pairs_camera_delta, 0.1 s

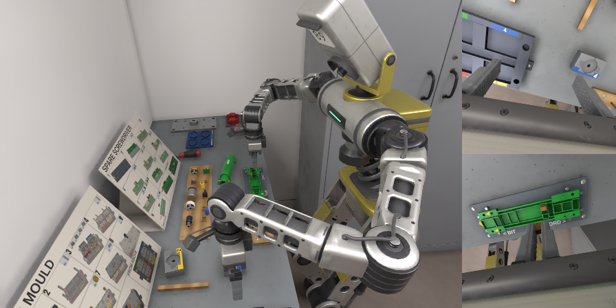R 91 38 1203, 7 85 52, -3 -52 85, 9. L 6 271 717, 7 85 52, -14 -51 85, 110. Base. Camera 758, -7 -85 -52

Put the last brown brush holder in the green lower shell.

R: position x=+9 y=+15 z=+23 rotation rx=+0.1 ry=+0.1 rz=-0.2 grip=-1 | L: position x=+0 y=+0 z=+0 | base forward=+0 left=+0 turn_left=+0.0
